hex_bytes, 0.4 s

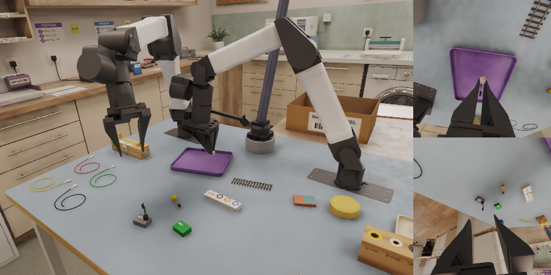R -196 278 582, 18 87 -45, 92 1 40, 48. L -6 371 748, -14 99 6, -40 0 -92, 10. Camera 424, -2 40 92, 100 6 0

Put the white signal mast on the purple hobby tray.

9C77206A18CA81C9AA5C27E38019B27F19037A2FED
